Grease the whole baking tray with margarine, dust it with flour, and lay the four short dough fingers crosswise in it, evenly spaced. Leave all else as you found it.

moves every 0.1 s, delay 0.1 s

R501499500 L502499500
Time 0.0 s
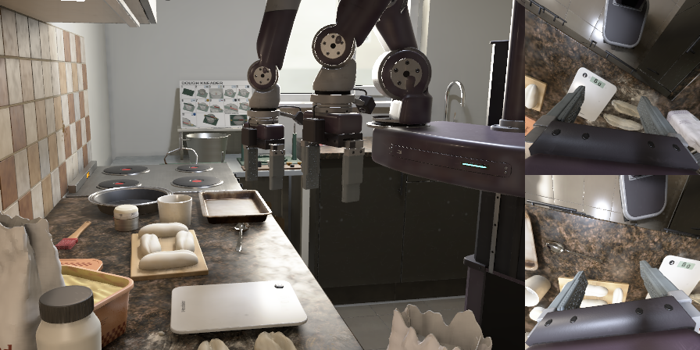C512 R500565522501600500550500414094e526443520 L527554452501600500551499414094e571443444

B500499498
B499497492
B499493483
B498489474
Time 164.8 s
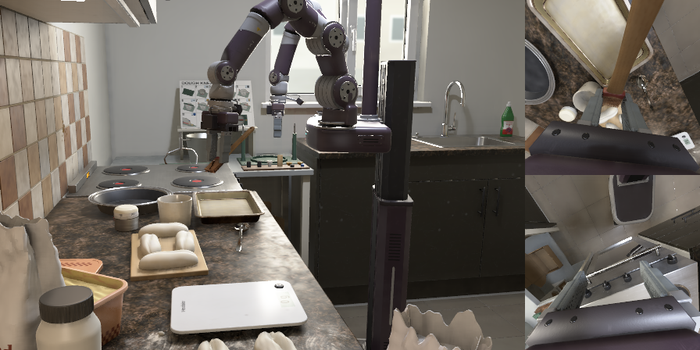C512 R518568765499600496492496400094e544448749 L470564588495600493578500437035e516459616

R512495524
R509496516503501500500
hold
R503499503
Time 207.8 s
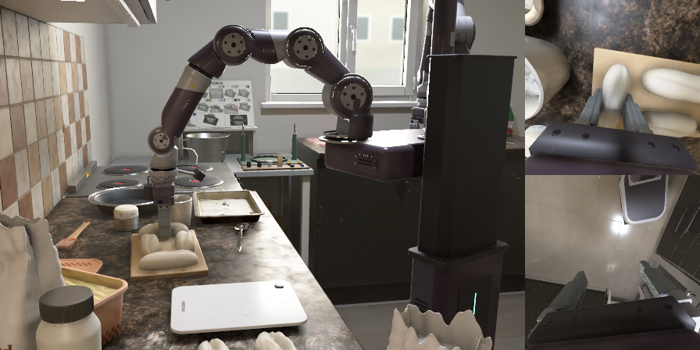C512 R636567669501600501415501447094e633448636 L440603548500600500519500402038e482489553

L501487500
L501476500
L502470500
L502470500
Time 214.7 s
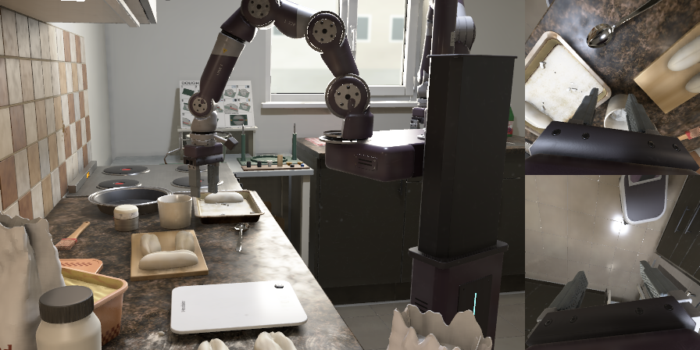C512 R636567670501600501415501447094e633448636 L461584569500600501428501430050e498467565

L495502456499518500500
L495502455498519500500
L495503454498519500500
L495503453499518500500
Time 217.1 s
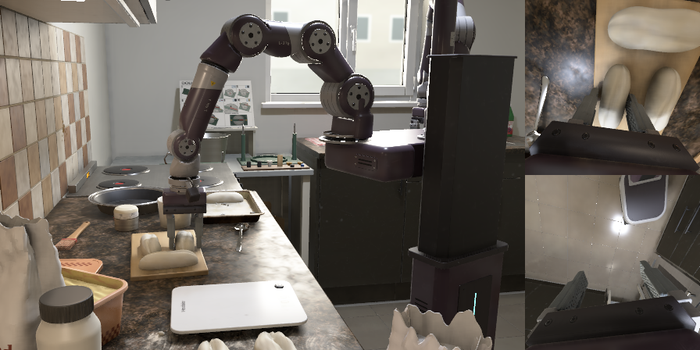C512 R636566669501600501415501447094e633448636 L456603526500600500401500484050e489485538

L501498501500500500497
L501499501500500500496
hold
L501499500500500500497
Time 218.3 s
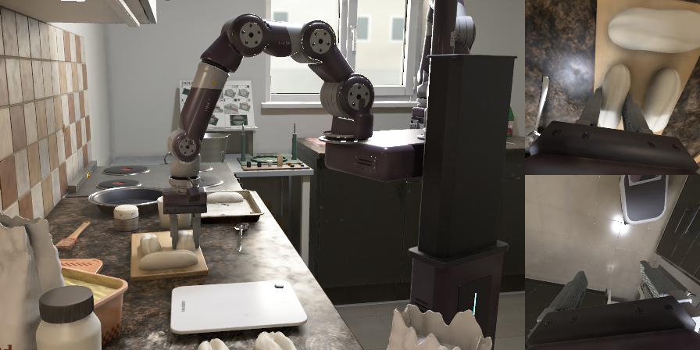C512 R636566669501600501415501447094e633448636 L456602526500600500401500484038e490485538

L501476500
L500470500
L501470501
L501476501
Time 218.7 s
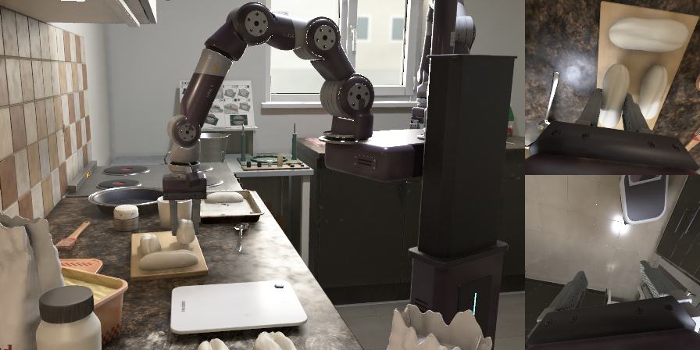C512 R636566669501600501415501447094e633448636 L456590526500600500401500484038e494477540

L501484500
L500492500
hold
L501499500500500500497
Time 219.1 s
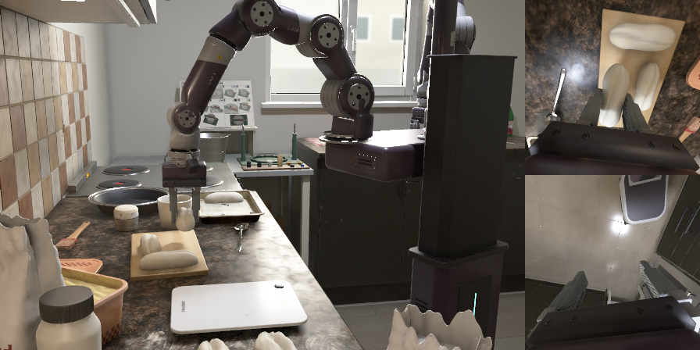C512 R636566669501600501415501447094e633448636 L456588526500600500401500484038e495474540

L501499500500500500496
hold
hold
hold
L503497510500495500500
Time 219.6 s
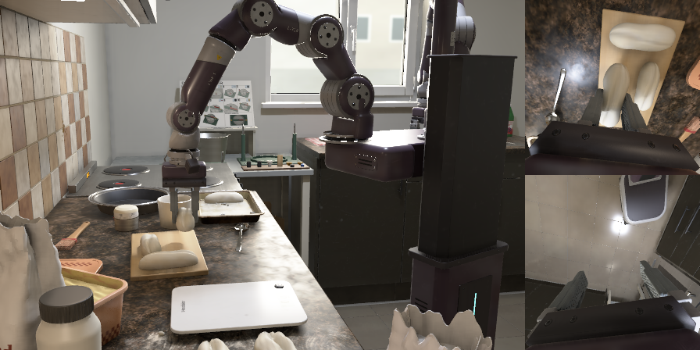C512 R636566669501600501415501447094e633448636 L456588526500600500401500484034e495474540

L504495521500490500500
L506492531500486500500
L506491537500484500500
L507491539500482500500
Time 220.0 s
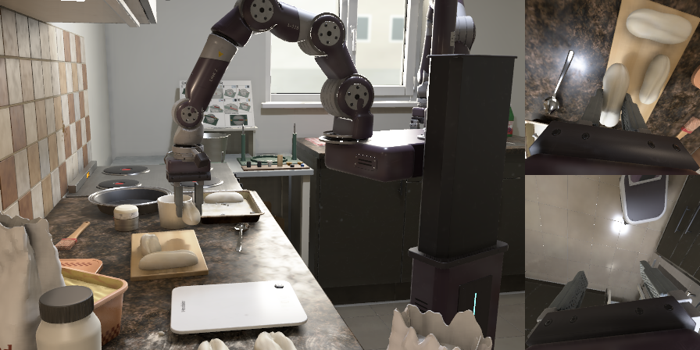C512 R636566669501600501415502447094e633448636 L458585538500600499406500465034e496470548

L507492539501482500500
L507492538501482500500
L507492537501482500500
L506493537501482500500
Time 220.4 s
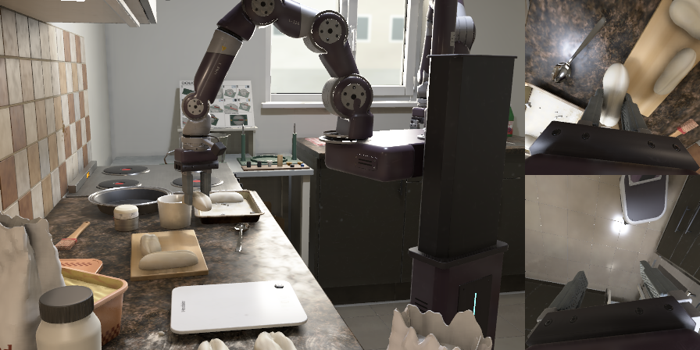C512 R636566669501600501415502447094e633448636 L461582554500600499419499442034e499467557

L506494536501482500500
L506494535501482500500
L506494535501482500500
L507494539502482500500
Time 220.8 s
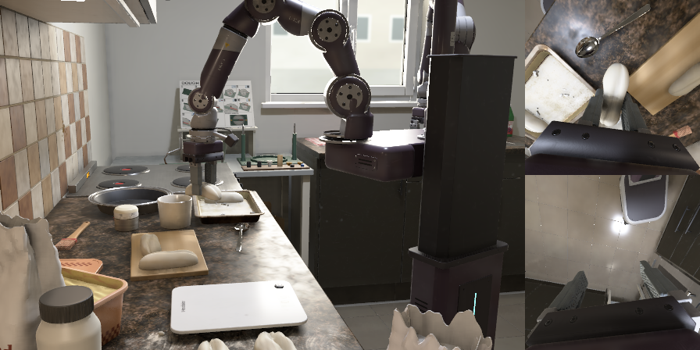C512 R636567670501600501415502447094e633448636 L463580569500600499437499422034e501464566

L507494543502482500500
L508495545501482499500
L508496545501482499500
L507498544501482500500
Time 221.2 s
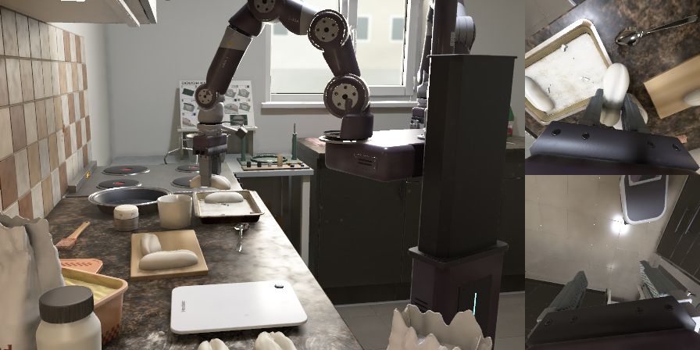C512 R636567670501600501415501447094e633448636 L467579589500600499463499407034e504464576

L507498543501482500500
L507499541501482500500
L507500539501482500500
L506501538502482500500
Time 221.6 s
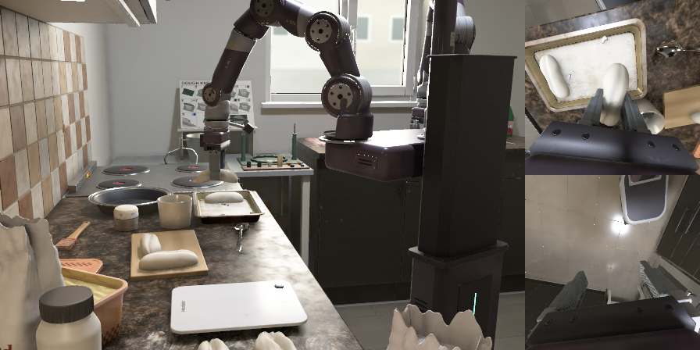C512 R636567670501600501415501447094e633448636 L469579604500600498486499401034e506465585

L506502537502483500500
L506505532501483500500
L505509526501484500500
L504517521501490500500
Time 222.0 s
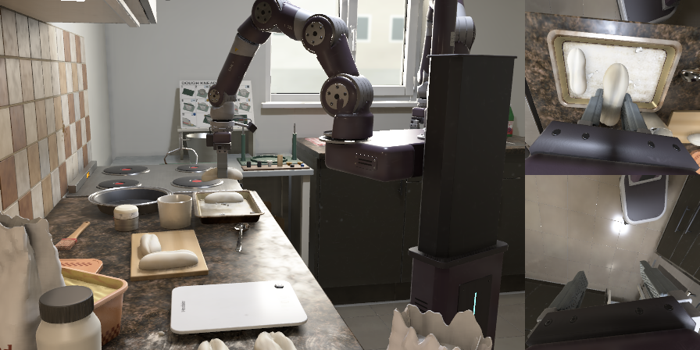C512 R636567670501600501415501447094e633448636 L471581618500600499511499401034e506469593

L503524516501495500500
L502530510
L500533504
L501533501
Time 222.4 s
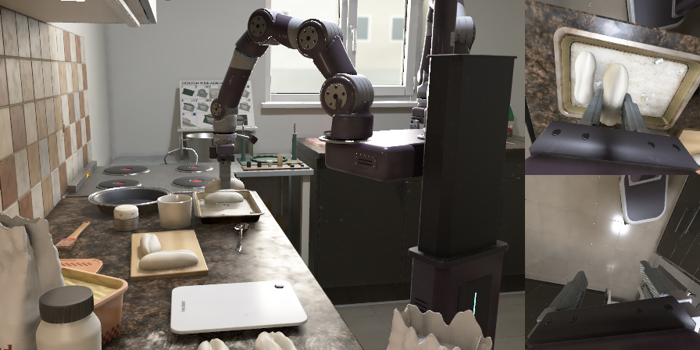C512 R636567670501600501415501447094e633448636 L472594623500600499516499401034e502478599

L500530499
L500523499
L501516499500500500513
L501507499
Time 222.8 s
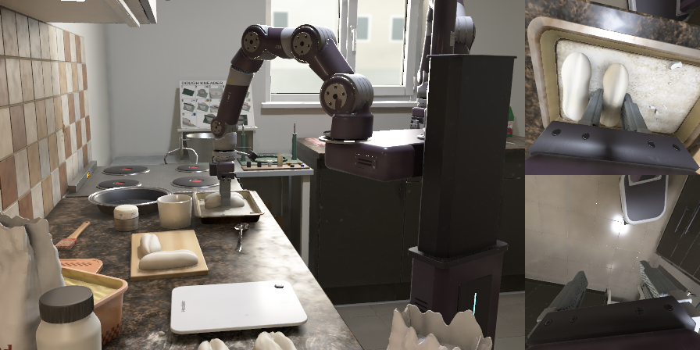C512 R636567670501600501415501447094e633448636 L472604623501600499516499401047e499486602

L501502499
hold
hold
hold
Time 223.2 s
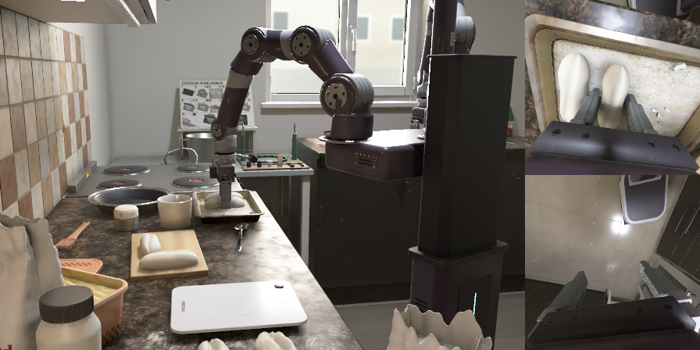C512 R637567670501600501415501447094e633448636 L472605623501600499516499401047e499487602

hold
hold
L500499499
hold
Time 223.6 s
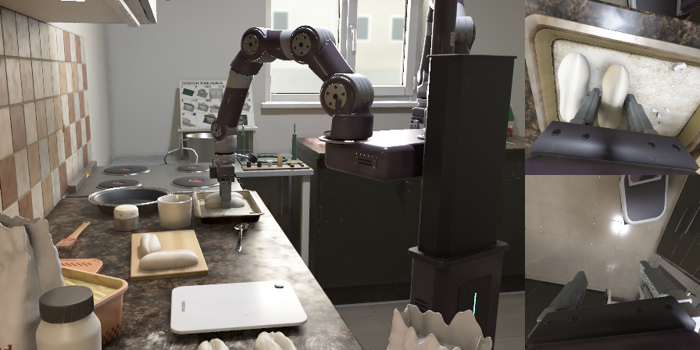C512 R636567670501600501415501447094e633448636 L472605623501600499516499401047e499487602

hold
hold
hold
hold
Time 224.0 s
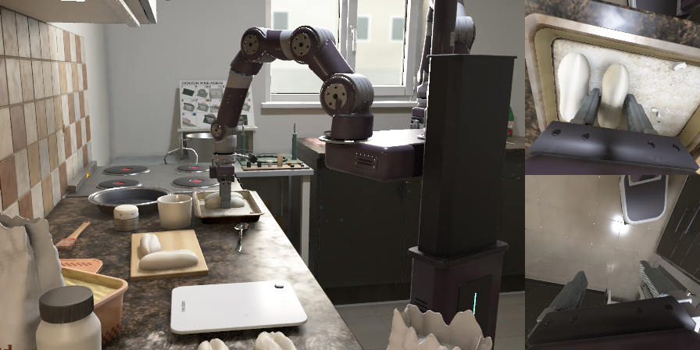C512 R636567670501600501415501447094e633448636 L472605623501600499516499401047e499487602

L501486499
L501472498
L500461497
L500459495500501500503
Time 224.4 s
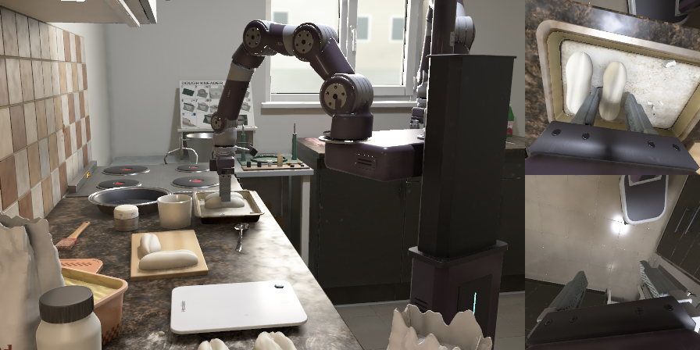C512 R636567670501600501415501447094e633448636 L472595623500600500516500401047e502479599

L497465487500505500500
L493475477500510500500
L489486466500514500500
L487494459499516500500
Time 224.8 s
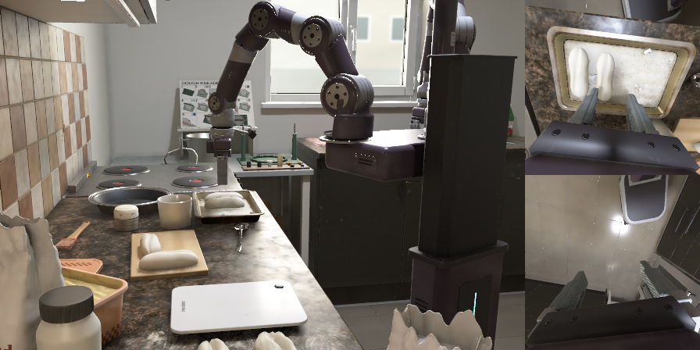C512 R637567670501600501415501447094e633448636 L469584612500600501499501400050e504470591

L486498456499517500500
L486498456499518500500
L486498455499518500500
L486499454499518500500
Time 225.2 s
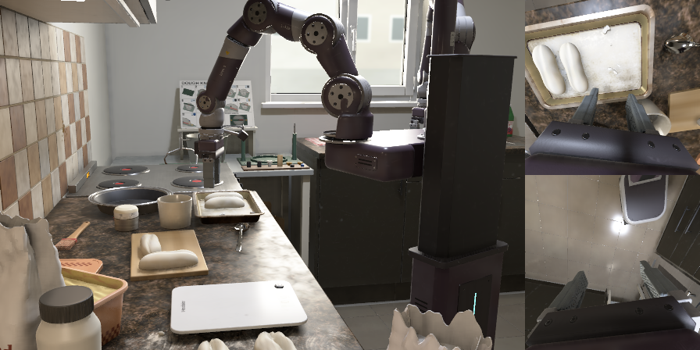C512 R636567670501600501415501447094e633448636 L463584596500600500477501403050e500469581

L486500453499518501500
L485500452499518501500
L484500451499518501500
L484501450499518500500
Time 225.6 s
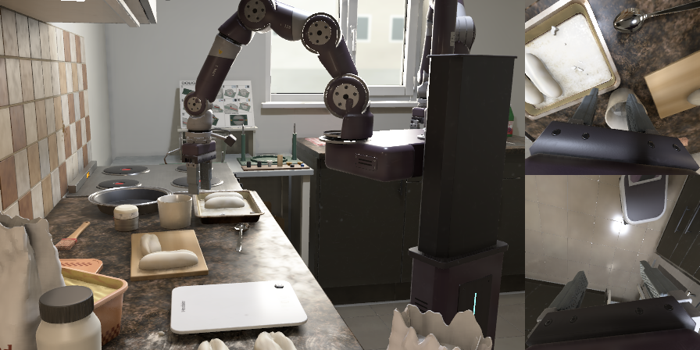C512 R636567670501600501415501447094e633448636 L456584577500600501452501412050e496469570

L486502454499517500500
L487501457499518501500
L488502459499518501500
L488502459499518501500
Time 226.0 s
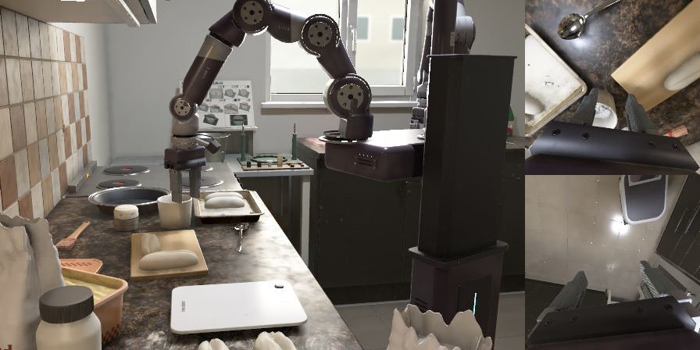C512 R636567670501600501415501447094e633448636 L450585556500600501429501430050e493472559

L487502459499518501500
L486502458499518501500
L487503458499517500500
L487503457498517500500
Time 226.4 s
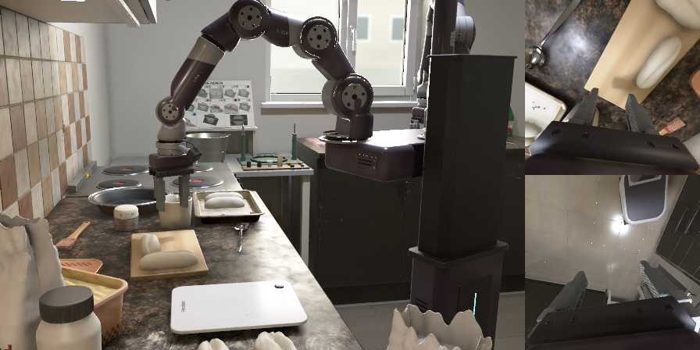C512 R636567669501600501415501447094e633448636 L444586541500600502415501448050e490476549

L487504458499517501500
L488503460499517501500
L490503466499514501500
L492502472499511501500
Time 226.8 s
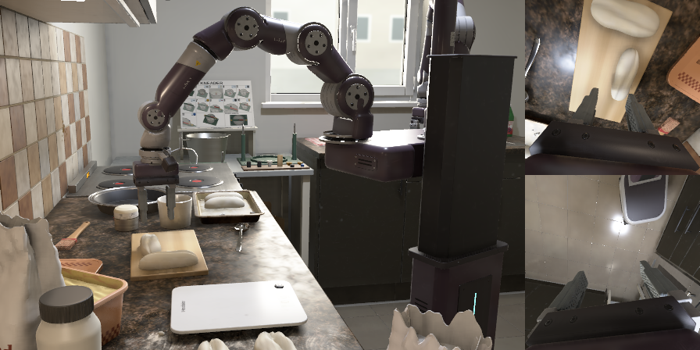C512 R636566669501600501415501447094e633448636 L439588525500600501405501469050e487482540

L495501480499508501500
L496500487499505501500
L499500494499503500500
L500499498
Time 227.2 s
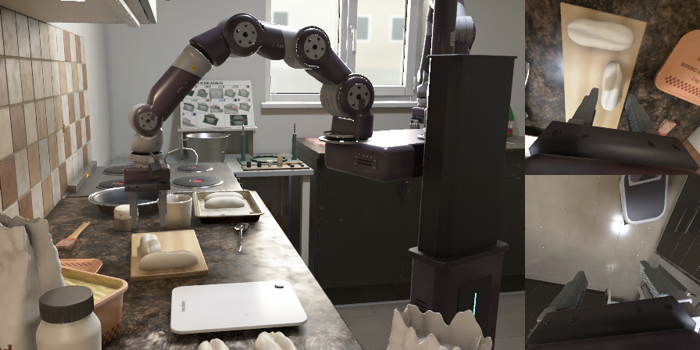C512 R636566669501600501415501447094e633448636 L437588519500600501402500478050e486485537

hold
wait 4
L502499501
hold
hold
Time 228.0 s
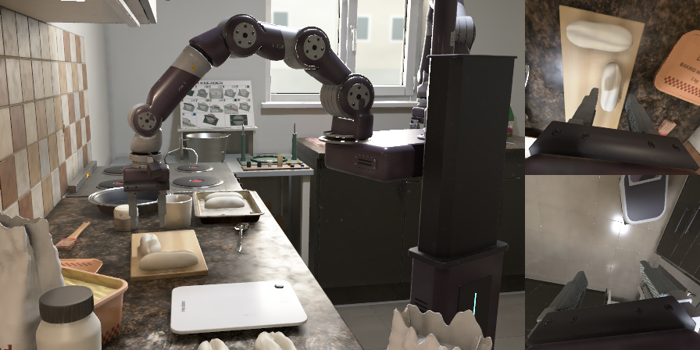C512 R636566669501600501415501447094e633448636 L437588519500600500402500478050e486485537

hold
L502509504500496500500
L502520506500494500500
L502526505500495500500
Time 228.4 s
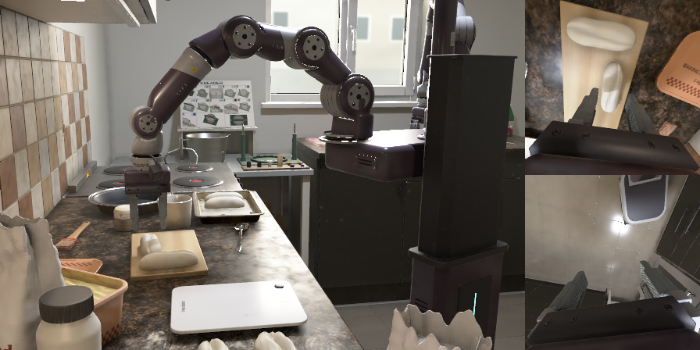C512 R636566669501600501415501447094e633448636 L437593520500600500404500474050e485488537

L501525503
L501520501
L501515500
L502507500
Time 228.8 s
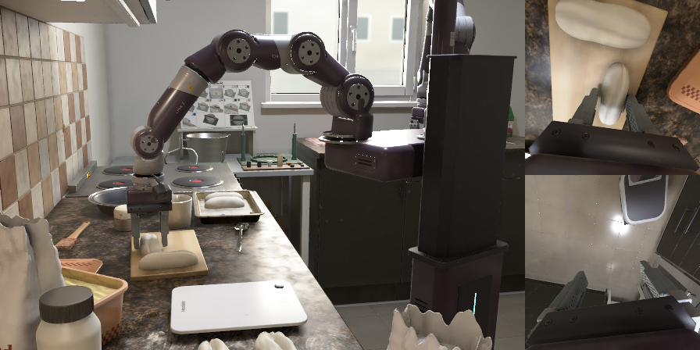C512 R636566669501600501415501447094e633448636 L438602521500600500404501472050e483494537

hold
hold
L500499500500500501497
L500499500500500500496
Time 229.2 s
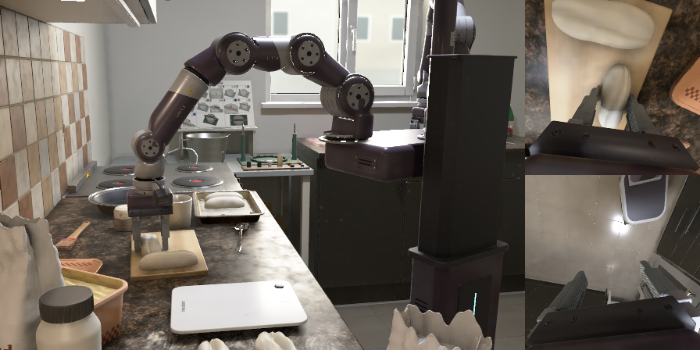C512 R636566669501600501415501447094e633448636 L438603521500600500404500472046e483495537

hold
L501499501500500500497
hold
L501499501500500500497
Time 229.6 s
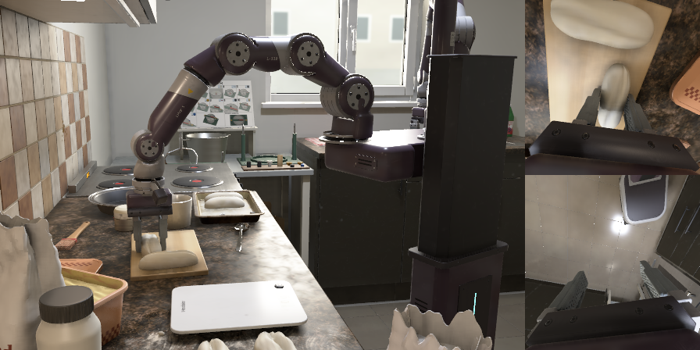C512 R636566669501600501415501447094e633448636 L437603521500600500404500472043e483495537

hold
L501499500500500500497
hold
hold
